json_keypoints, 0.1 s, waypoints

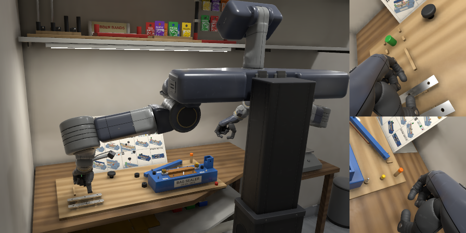R 543 -198 179, 0 0 -100, 71 71 0, 10, tips 17 30 107, 18 65 108, 7 44 74, -10 40 66, -22 39 60. L 399 491 50, -10 -2 -100, -99 -12 10, 16, tips 17 -25 107, 17 -69 108, 6 -44 74, -10 -40 66, -21 -39 60. Base. Camera -736 491 657, 92 -30 -25, -30 -95 3
{"right": {"points": [542.9, -198.1, 299.5, 532.8, -208.5, 179.4, 553.8, -187.6, 179.5], "thumb": [17.3, 29.7, 106.5], "index": [17.5, 64.7, 107.7], "middle": [6.5, 43.9, 73.9], "ring": [-9.8, 40.2, 65.7], "little": [-21.5, 38.6, 59.7]}, "left": {"points": [410.6, 492.9, 168.9, 381.3, 488.7, 51.3, 416.9, 493.0, 47.8], "thumb": [17.3, -25.1, 106.6], "index": [17.1, -68.8, 107.8], "middle": [6.2, -43.5, 74.2], "ring": [-9.7, -40.1, 65.9], "little": [-21.0, -39.2, 59.6]}, "base": [0.0, 0.0, 0.000]}

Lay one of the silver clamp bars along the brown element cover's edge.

{"right": {"points": [542.8, -198.8, 299.3, 532.6, -209.3, 179.3, 553.8, -188.1, 179.4], "thumb": [17.0, 28.2, 106.6], "index": [17.2, 64.4, 108.5], "middle": [6.5, 44.4, 73.2], "ring": [-9.9, 40.2, 65.5], "little": [-21.3, 38.6, 59.7]}, "left": {"points": [408.6, 509.8, 160.1, 379.1, 505.8, 42.5, 415.0, 510.1, 39.0], "index": [17.1, -69.5, 107.9], "middle": [6.2, -43.4, 73.7], "ring": [-9.7, -40.2, 65.8], "little": [-21.6, -39.1, 59.2]}, "base": [-0.2, -0.2, 0.000]}
